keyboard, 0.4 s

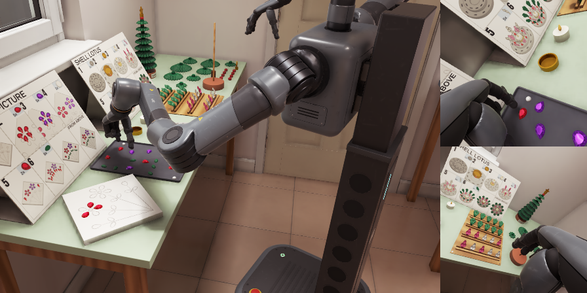R 170 359 1471, 0 100 -1, -83 0 55, 96, tips 17 -13 122, 29 106 123, 6 107 125, -18 107 121. L -306 644 1119, 12 99 -10, 74 -15 -66, 49, tips 17 -2 124, 28 -91 125, 6 -44 75, -13 -40 67. Camera 1455, 1 50 86, 100 -3 0

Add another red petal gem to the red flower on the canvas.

L> a3 f4 w4 i1 q8 j1 x18 thumb 0 -13 -15 index -1 14 -16
